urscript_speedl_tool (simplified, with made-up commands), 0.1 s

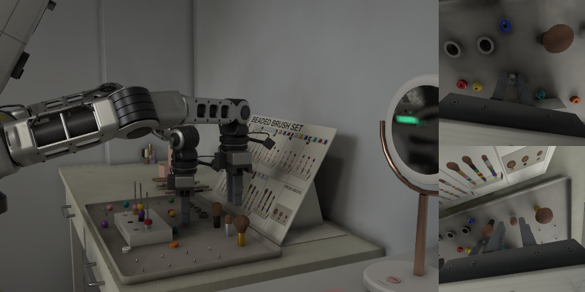R 35 300 1086, 0 100 0, 32 0 -95, 29. L -89 373 1169, 0 100 0, 7 0 -100, 19. Base. Camera 1147, 0 16 99, 100 0 0

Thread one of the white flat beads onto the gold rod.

right: speedl(in_tool([0.000, 0.000, 0.000, 0.00, 0.00, 0.00]), a=5)
right: rq_move(188)
left: speedl(in_tool([-0.076, 0.000, -0.164, 0.01, -0.01, -0.23]), a=5)
left: rq_move(227)
set_base([0.000, 0.000, 0.00])
